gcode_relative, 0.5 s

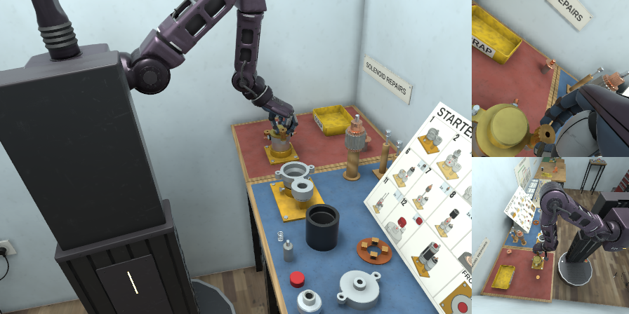R 76 -502 114, 0 0 -100, -36 -93 0, 18, tips 12 24 104, 20 54 105, 5 54 105, -8 36 47, -18 35 43. Base. Camera -776 -179 645, 81 -16 -56, -27 -96 -11

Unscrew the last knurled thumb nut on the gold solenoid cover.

G91 G1 X-0.1 Y-1.5 Z0.5 A0.1 B-0.4 C-51.3 S23.3
M100 (thumb) 0.2 -7.3 1.7
M100 (index) 0.6 5.1 1.0
M100 (middle) -0.6 5.8 1.1
M100 (ring) 0.0 -1.6 0.0
